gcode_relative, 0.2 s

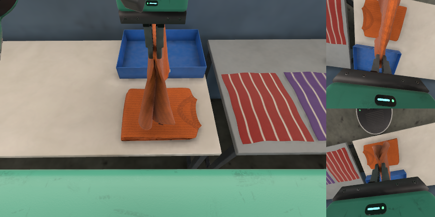R 416 18 444, -1 0 -100, 1 100 0, 7. L 640 18 444, -1 -1 -100, 1 100 -1, 8. Base. Head 0 57. Camera 126 1 668, 54 0 -84, 0 -100 0

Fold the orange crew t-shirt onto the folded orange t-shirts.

T1 G91 G1 X-0.4 Y-0.8 Z0.1 A0.0 B0.0 C0.0 S7.5
T2 G91 G1 X-0.3 Y-0.8 Z0.2 A0.0 B0.0 C0.0 S7.5
